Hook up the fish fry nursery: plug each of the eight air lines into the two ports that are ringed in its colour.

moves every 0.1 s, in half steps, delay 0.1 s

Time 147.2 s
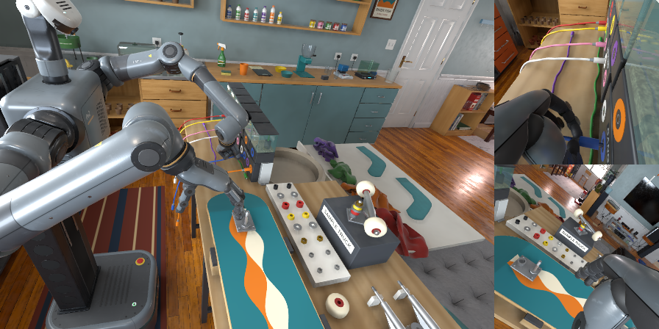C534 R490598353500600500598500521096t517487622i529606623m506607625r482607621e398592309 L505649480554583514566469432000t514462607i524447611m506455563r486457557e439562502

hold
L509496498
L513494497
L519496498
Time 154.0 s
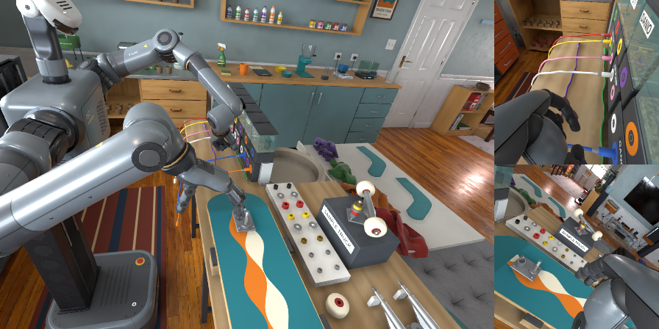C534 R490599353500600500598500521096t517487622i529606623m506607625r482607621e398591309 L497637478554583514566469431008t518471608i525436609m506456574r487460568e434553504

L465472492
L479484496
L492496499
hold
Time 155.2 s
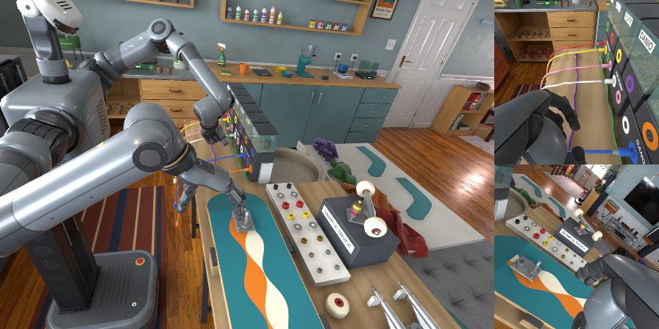C534 R490599353500600500598500521096t517487622i529606623m506607625r482607621e398591309 L489631475552585508553475419014t517475608i526433609m506456575r487460567e430546507

L486498488510546513500t499517511i501483512
L487500487510546513500t499517515i501483515
L488500489510546513500t499518511i501483510
L491500489512546511500t501515504i501487504e484480502
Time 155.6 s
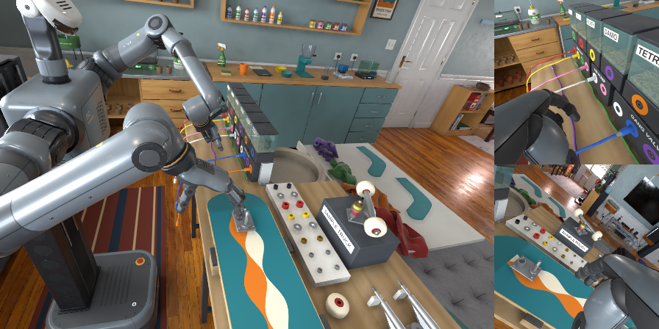C534 R490599353500600500598500521096t517487622i529606623m506607625r482607621e398591309 L486630472546589498527484405043t516494619i527412621m506456575r487460567e427543508

L497504490512544511500t501512499i501488499
L503508490510544513500t501508498
L509510493510546513500
L513512494510546513500
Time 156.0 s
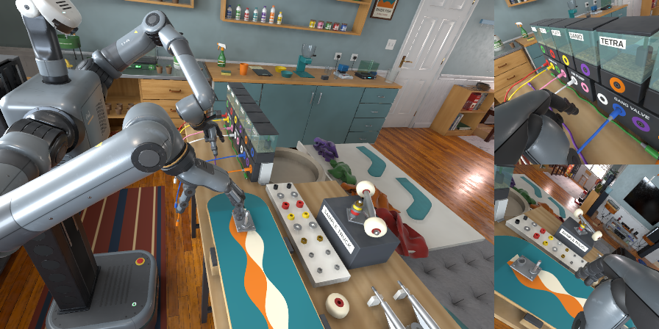C534 R490599353500600500598500521096t517487622i529606623m506607625r482607621e398591309 L485631469534593491490494401069t517511622i529395624m506456575r487460567e425540509

L517514492510546513500
L519514492512546511500
L519514492512546511500
L518516494510546513500
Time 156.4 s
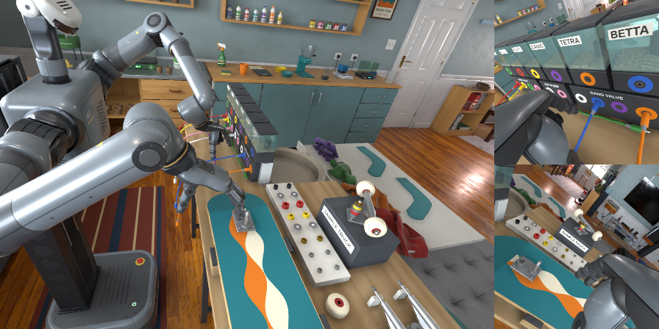C534 R490599353500600500598500521096t517487622i529606623m506607625r482607621e398591309 L489634468522597489456499410071t517512622i529395624m506456575r487460567e425541511

L518516494509544511500
R498502501 L518518494507544512500
L518520494506546513500
L519522495501546514500e497514522
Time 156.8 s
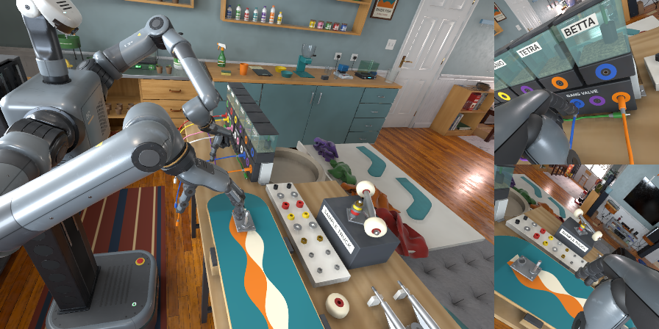C534 R490599353500600500598500521096t517487622i529606623m506607625r482607621e398592309 L492637466508599490428499430071t517512622i529395624m506456575r487460567e426544514

L519526495498546514500
L519528495496546514500
L518526496496540514500
L514524499496534511500
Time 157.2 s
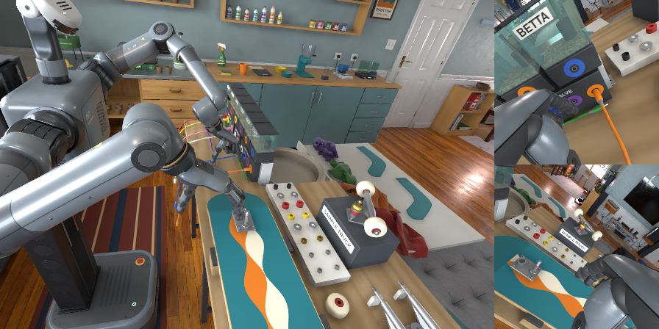C534 R490599353500600500598500521096t517487622i529606623m506607625r482607621e398592309 L496642465495599488411490455071t517512622i529395624m506456575r487460567e426549520

L509518498496524508500
L503510498497514505500
L502504499500506503500
hold
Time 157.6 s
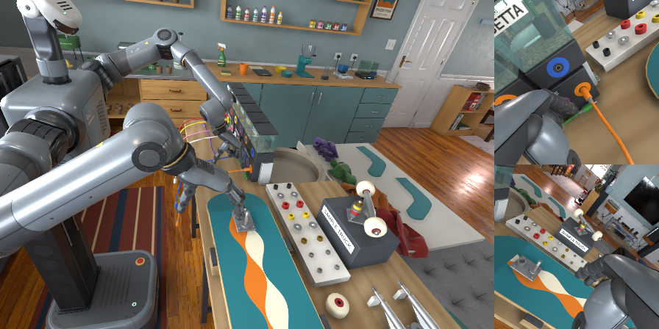C534 R490599353500600500598500521096t517487622i529606623m506607625r482607621e398592309 L498645464486598487405483473071t517512622i529395624m506456575r487460567e428555523

hold
hold
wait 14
L511516494501502494500
L521528488503502490500
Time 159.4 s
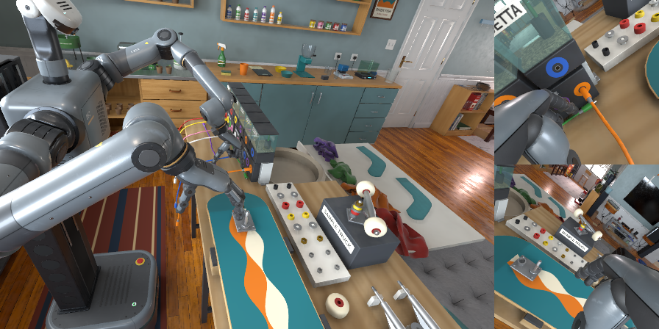C534 R490599353500600500598500521096t517487622i529606623m506607625r482607621e398592309 L498646464486598488405483474071t517512622i529395624m506456575r487460567e428555523

L520532489503500490500
L514528492501500492500
L506520495
L500514500
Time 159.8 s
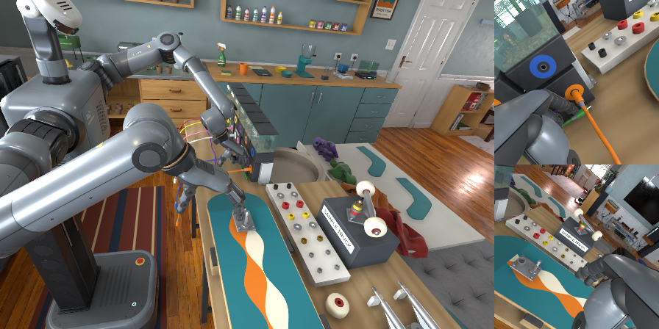C534 R490599353500600500598500521096t517487622i529606623m506607625r482607621e398592309 L502652462492599489404490475071t517512622i529395624m506456575r487460567e431557519

L494510499
L490508497500500503500
L490508497499500506500i500502501
L490506497499500508500i500503501
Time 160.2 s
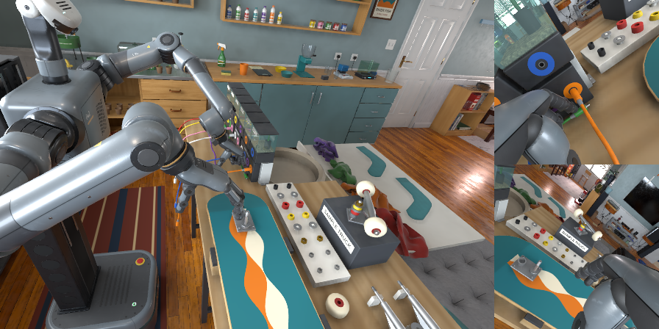C534 R490598353500600500598500521096t517487622i529606623m506607625r482607621e398592309 L501652462493599489404490474072t517512622i529392623m506456575r487460567e431558519

L486506496497500510500i500504502
L483506495497500510500i500504502
L482506496499500511500i500503501
L485504497497502512500i500503501
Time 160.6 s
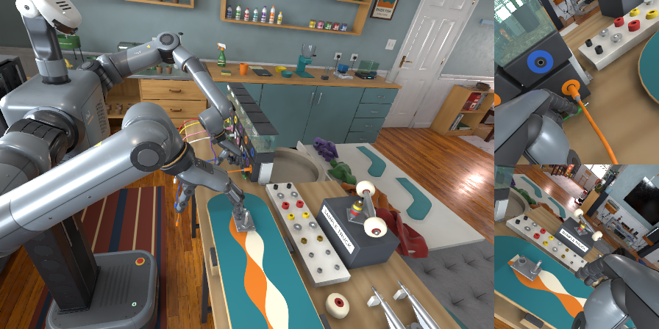C534 R490598353500600500598500521096t517487622i529606623m506607625r482607621e398592309 L498651461488599487404486474071t517512622i529394623m506456575r487460567e431558520

L488496497499502511500i500503501
L493488501499500508500
L501478507500500503500i500499500
L504474512500500497500i501496499
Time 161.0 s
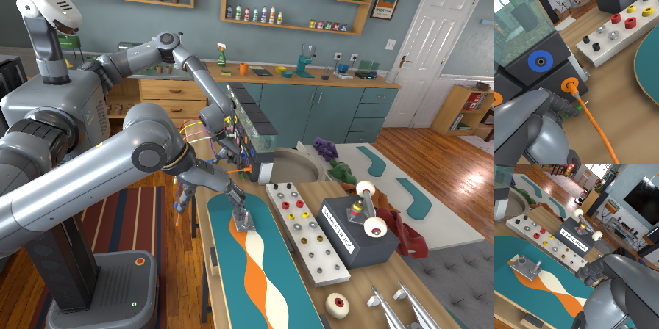C534 R490599353500600500598500521096t517487622i529606623m506607625r482607621e398592309 L496650460483598487405480475069t517512622i529399625m506456575r487460567e430557521

L502484509
hold
L500502500500500500500
hold
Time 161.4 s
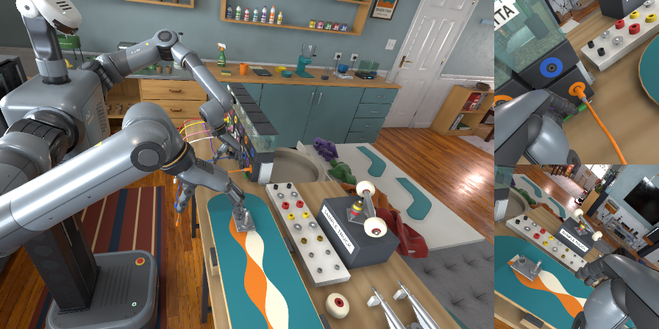C534 R490598353500600500598500521096t517487622i529606623m506607625r482607621e398592309 L497646462485598487405482475070t517512622i529396624m506456575r487460567e428556523

hold
hold
hold
hold
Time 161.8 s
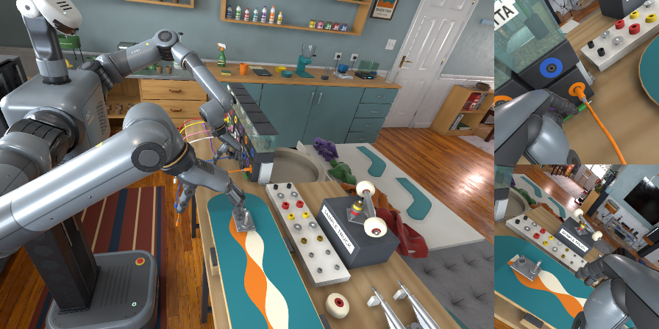C534 R490599353500600500598500521096t517487622i529606623m506607625r482607621e398592309 L497646462485598487405482475070t517512622i529396624m506456575r487460567e428556523

hold
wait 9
L510510500502500493500e503492488
L522520498504500489500e508494481
L522522498503500490500
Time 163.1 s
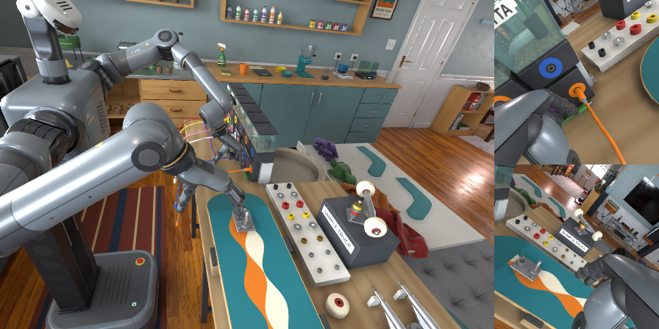C534 R490599353500600500598500521096t517487622i529606623m506607625r482607621e398592309 L498647462487598488405484475070t517512622i529396624m506456575r487460567e429555522

L517522499502500493500
L511522501502500496500
L506520501502500496500
L501514502
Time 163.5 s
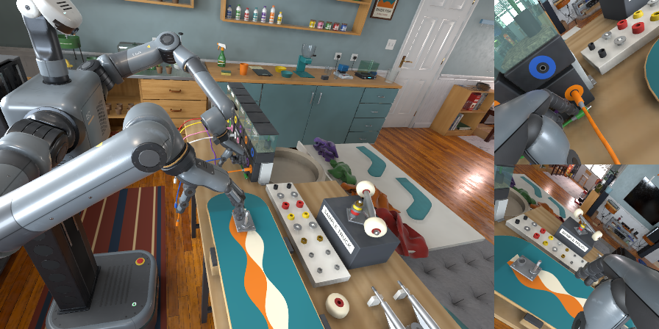C534 R490599353500600500598500521096t517487622i529606623m506607625r482607621e398592309 L502652462492599490404490474070t517512622i529396624m506456575r487460567e431557519

L498512501
hold
Li500499499
hold
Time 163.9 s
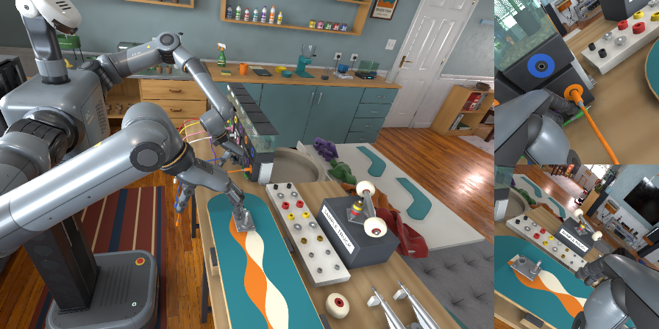C534 R490598353500600500598500521096t517487622i529606623m506607625r482607621e398592309 L502652462494599490404492474070t517512622i529395624m506456575r487460567e432557518

hold
Li500498499
Li500497499
hold
hold
Li500497499
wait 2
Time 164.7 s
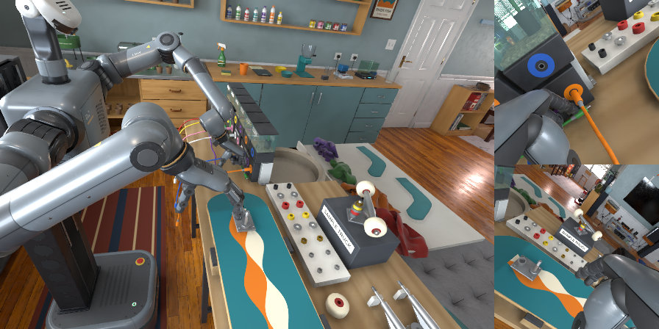C534 R490598353500600500598500521096t517487622i529606623m506607625r482607621e398592309 L502652462494599490404492474071t517512622i529394624m506456575r487460567e432557518

hold
L501510502
hold
hold
hold
Li500499499
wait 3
Li500498500
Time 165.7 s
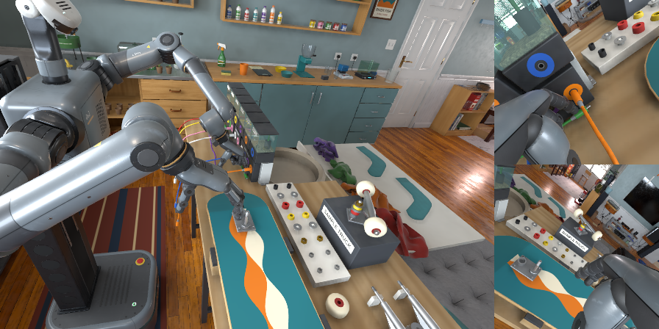C534 R490598353500600500598500521096t517487622i529606623m506607625r482607621e398592309 L502652462494599490404492474071t517512622i529395623m506456575r487460567e432557518

hold
Li500499500
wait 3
L498508501
L496508501
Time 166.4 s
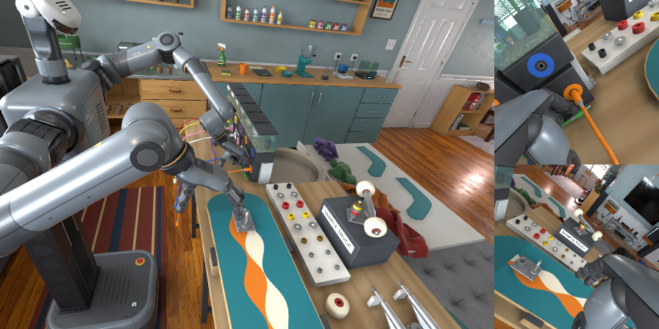C534 R490598353500600500598500521096t517487622i529606623m506607625r482607621e398592309 L502652462494599490404492474071t517512622i529395624m506456575r487460567e432557518

L496508501
L494506499499500506500
L492506499i500501500
L492506499499500506500i500503500
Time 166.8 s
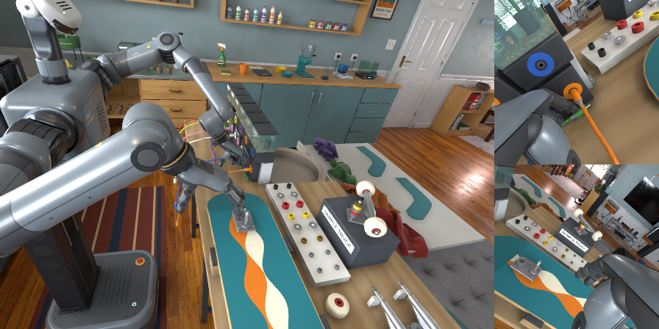C534 R490599353500600500598500521096t517487622i529606623m506607625r482607621e398592309 L501652461493599490404491474072t517512622i529392623m506456575r487460567e431557518

L492504499498500507500i500504501
L492504499498500507500i500504501
Li500505502
Li500506502
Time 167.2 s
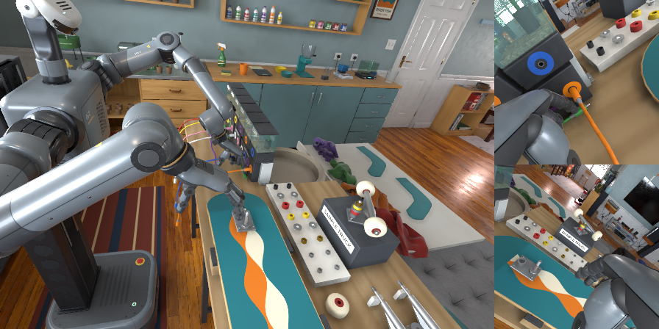C534 R490599353500600500598500521096t517487622i529606623m506607625r482607621e398592309 L500652461491599489404488474071t517512622i529393623m506456575r487460567e431557519

Li499508502
Li499508502
Li499508502
Li499508502
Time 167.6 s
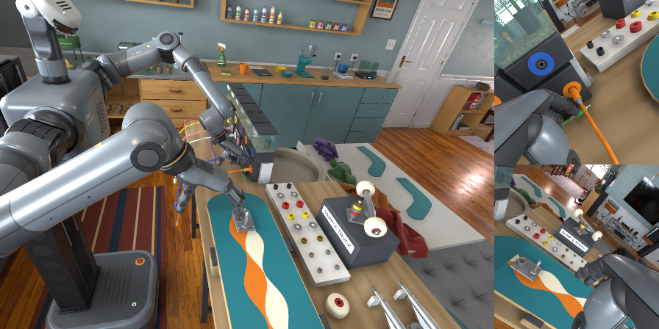C534 R490599353500600500598500521096t517487622i529606623m506607625r482607621e398592309 L500651461491599488404488474069t517512622i529398624m506456575r487460567e431557519

Li499508502
Li499508502
hold
L496512501
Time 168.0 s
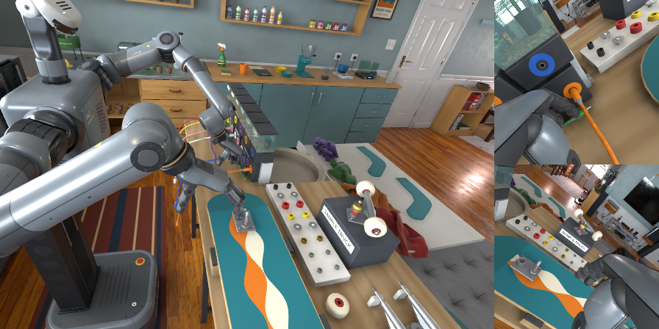C534 R490599353500600500598500521096t517487622i529606623m506607625r482607621e398592309 L500651461491599488404489474067t517512622i528402625m506456575r487460567e431557519

Li499507501
hold
hold
hold
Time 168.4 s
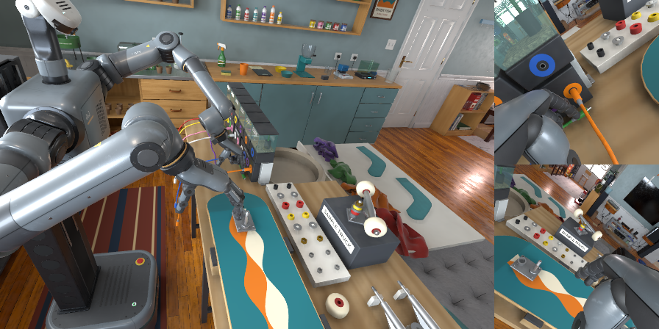C534 R490598353500600500598500521096t517487622i529606623m506607625r482607621e398592309 L500651461492599488404489474066t517513622i528405626m506456575r487460567e431557519

Li500503501
hold
Li500497500
Li501490498
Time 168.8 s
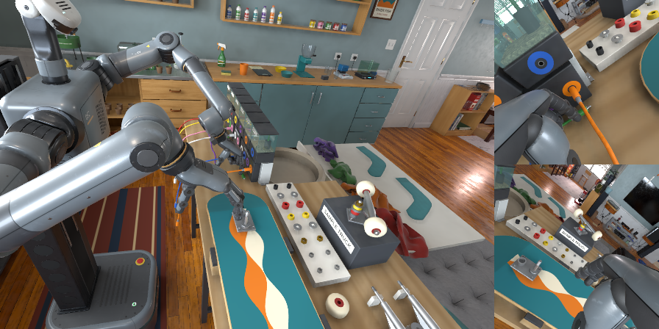C534 R490599353500600500598500521096t517487622i529606623m506607625r482607621e398592309 L500652461491599489404488474064t517513622i528409627m506456575r487460567e431557519

Li501487497
Li501489497
hold
hold
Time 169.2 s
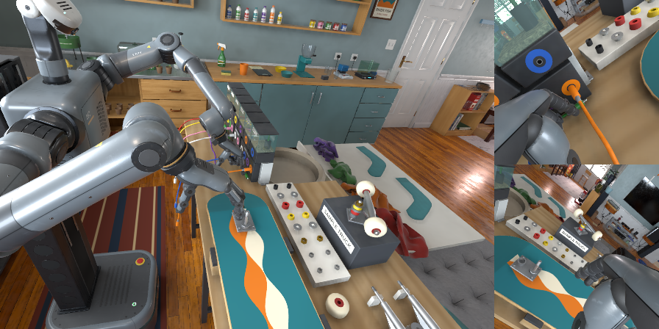C534 R490598353500600500598500521096t517487622i529606623m506607625r482607621e398592309 L500652461490599489404487474070t517513622i529396624m506456575r487460567e431558519

hold
hold
hold
hold
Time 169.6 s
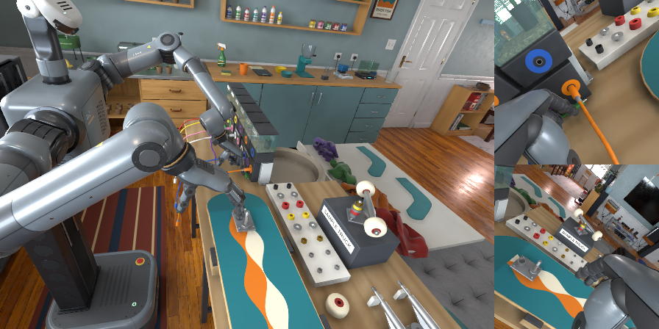C534 R490599353500600500598500521096t517487622i529606623m506607625r482607621e398592309 L500652461489599489404487474069t517512622i529398625m506456575r487460567e431558519

L500498500
L499494498
L499492498
L500490500
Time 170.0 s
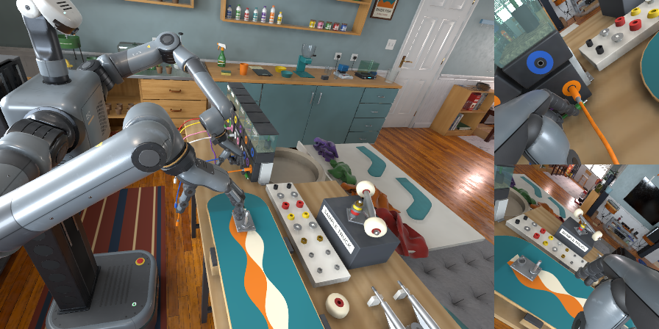C534 R490599353500600500598500521096t517487622i529606623m506607625r482607621e398592309 L500652461490599489404487474069t517512622i529398625m506456575r487460567e431557519

L505492503502500496500
L511498504502500493500
hold
L503502500
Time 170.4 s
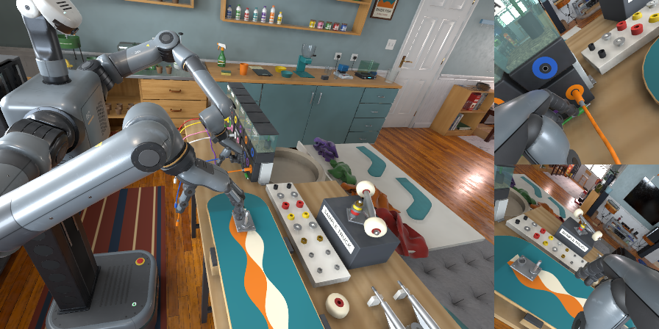C534 R490599353500600500598500521096t517487622i529606623m506607625r482607621e398592309 L501650461492599489404490474069t517512622i529397625m506456575r487460567e430556519

hold
hold
hold
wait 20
L492470509500500503500
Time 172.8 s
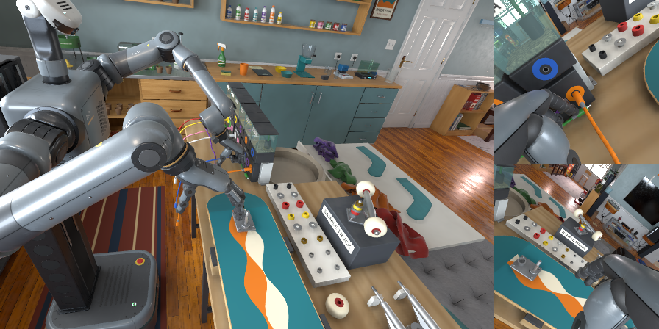C534 R490599353500600500598500521096t517487622i529606623m506607625r482607621e398592309 L501650462492599490404490474070t517512622i529397624m506456575r487460567e431556519

L482442519498500507500
L479440535
L476456550498500504500
L479468560500500503500
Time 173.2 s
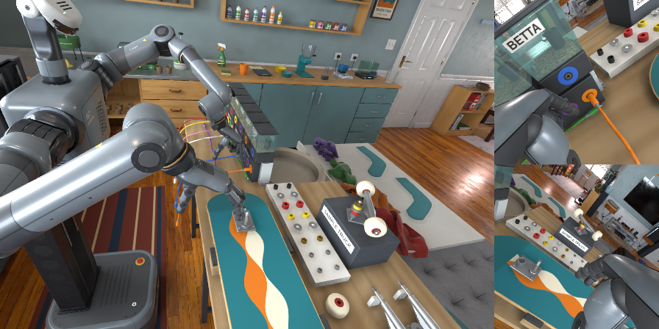C534 R490599353500600500598500521096t517487622i529606623m506607625r482607621e398592309 L498639467490599489404487474070t517512622i529397624m506456575r487460567e425552525

L481480563500500503500e455486543
L483496562
L483512562
L485528558
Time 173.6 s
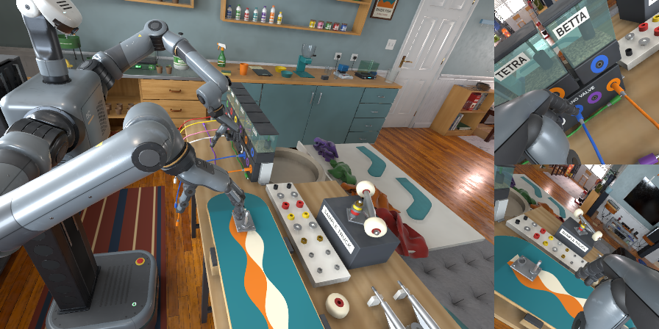C534 R490599353500600500598500521096t517487622i529606623m506607625r482607621e398592309 L494635479488599488404486474070t517512622i529397624m506456575r487460567e416550535

L489538550502500499500
L496546531
L501548514502500499500
L502540503502500499500
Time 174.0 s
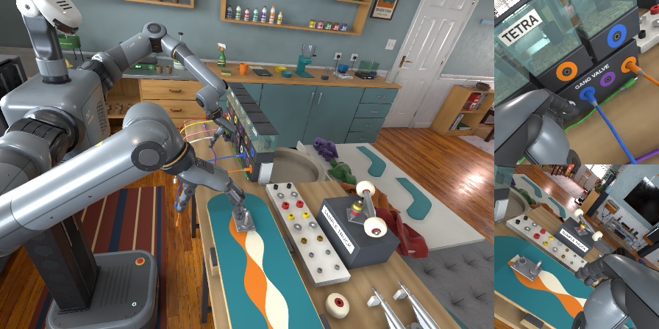C534 R490598353500600500598500521096t517487622i529606623m506607625r482607621e398592309 L492644490489599488404486474070t517512622i529397624m506456575r487460567e412553540

L503526500500500497500
hold
hold
L499502498
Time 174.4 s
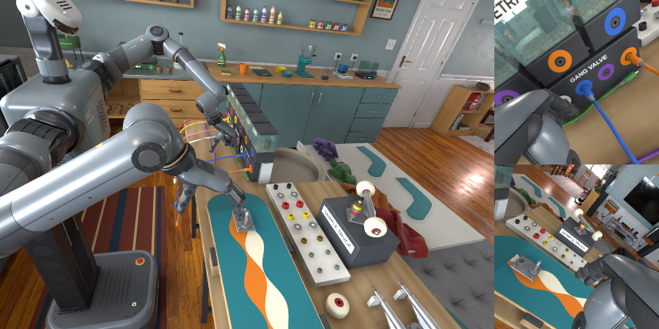C534 R490599353500600500598500521096t517487622i529606623m506607625r482607621e398592309 L492648490490599489404488475070t517512622i529397624m506456575r487460567e414555540

hold
L500502500
hold
hold
hold
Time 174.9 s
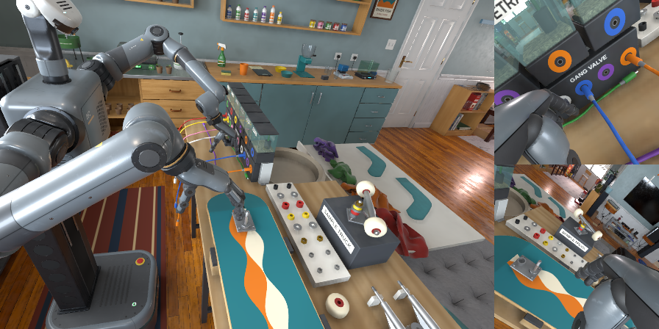C534 R490599353500600500598500521096t517487622i529606623m506607625r482607621e398592309 L492648490490599489404488475070t517512622i529397624m506456575r487460567e414555540

hold
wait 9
L505508506502500499500
L509516511
L510520513500500497500
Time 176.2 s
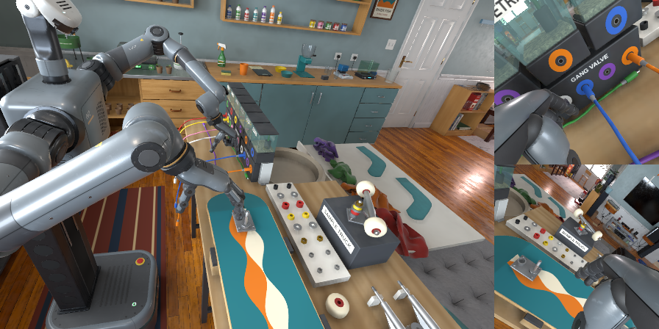C534 R490599353500600500598500521096t517487622i529606623m506607625r482607621e398592309 L493648490491599489404488474070t517512622i529397624m506456575r487460567e414556540

L509520511e502498496
L505518509500498497500e503498495
L501516504
L502514499
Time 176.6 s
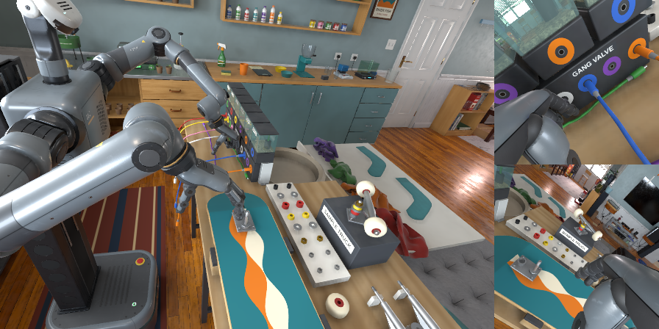C534 R490599353500600500598500521096t517487622i529606623m506607625r482607621e398592309 L494653493493599489404490474069t517512622i529397625m506456575r487460567e415557539

L502514496
L502512493i500497499
L504510492
L503510490i501496498
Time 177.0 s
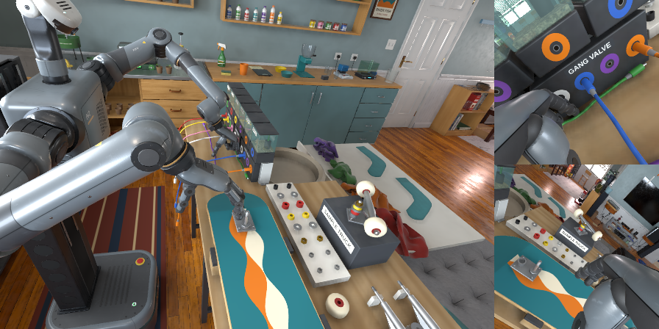C534 R490598353500600500598500521096t517487622i529606623m506607625r482607621e398592309 L495654492493599490404490473069t517512622i529397625m506456575r487460567e417558539

L504510489
L504510489i501495498
L503510490
L502510493i501493498
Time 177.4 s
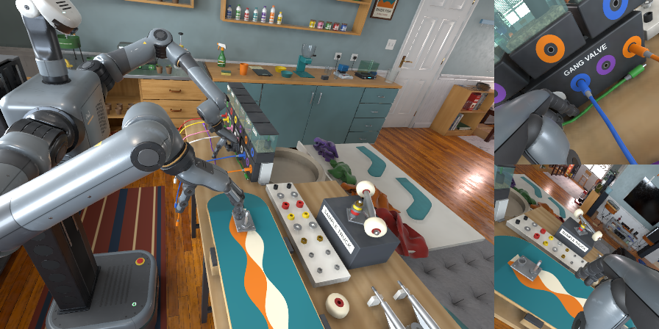C534 R490598353500600500598500521096t517487622i529606623m506607625r482607621e398592309 L495655490494599490404491473069t517512622i529398625m506456575r487460567e418558538

L502508496500502503500
Li501493497
hold
hold
hold
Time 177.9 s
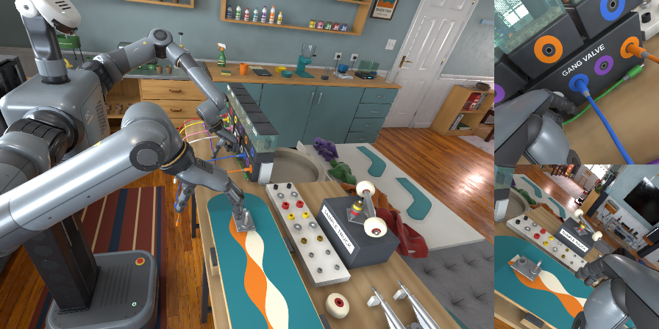C534 R490598353500600500598500521096t517487622i529606623m506607625r482607621e398592309 L495655490494599490404491473070t517512622i529396624m506456575r487460567e418558537

hold
hold
Li501494498
hold
Li501494497
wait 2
Li501495498
Li500497499
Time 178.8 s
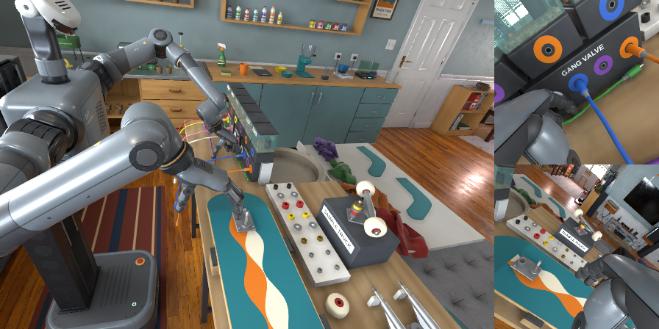C534 R490598353500600500598500521096t517487622i529606623m506607625r482607621e398592309 L495655490494599490404491473070t517512622i529395623m506456575r487460567e418558537

Li500499500
L506508498i500502501
Li500503501
Li500504501
Li500505501
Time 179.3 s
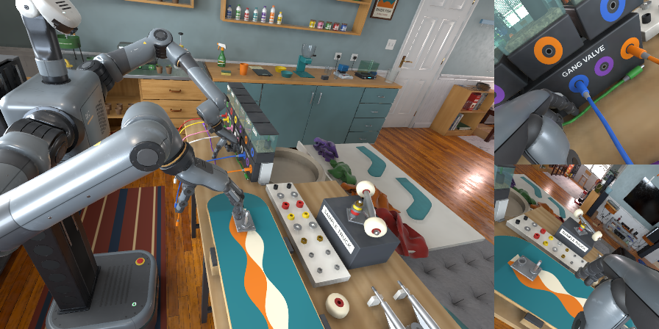C534 R490598353500600500598500521096t517487622i529606623m506607625r482607621e398592309 L495655490494599490404492473069t517512622i529398624m506456575r487460567e418558537

Li500506502
Li500507502
Li499507502
Li499507502
Li499507501
